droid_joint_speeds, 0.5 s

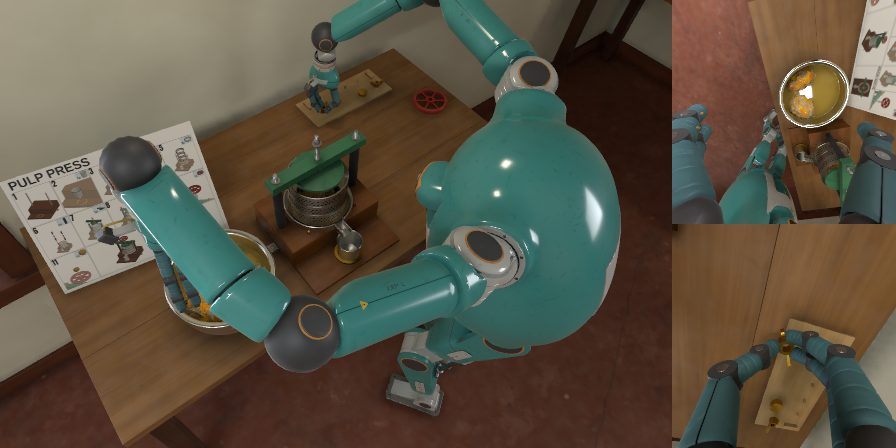R joints 111 63 -120 79 117 -56 36, 560 -322 89, 1 1 -100, 99 -17 1, 6, tips 0 -12 145, 12 9 146, -12 14 147. L joints 117 84 -77 77 -74 109 -23, 498 405 392, 0 0 -100, 71 -70 0, 126, tips 0 88 137, 12 -87 139, -12 -87 139. Torso joints 452. Base. Camera 108 682 1104, 21 -52 -83, -92 -40 2

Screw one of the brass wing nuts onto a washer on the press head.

[0.30, 0.12, 0.16, 0.53, -0.14, -0.20, -0.69, 1.00, 0.000, 0.000, 0.000, 0.000, 0.000, 0.000, 0.000, 0.000, 0.000, 0.00, 0.00, 0.00, 0.00, 0.00, 0.00, 0.00, 0.00, 0.000, 0.000, 0.000, 0.000, 0.000, 0.000, 0.000, 0.000, 0.000, 0.001, 0.000, 0.000, 0.000]
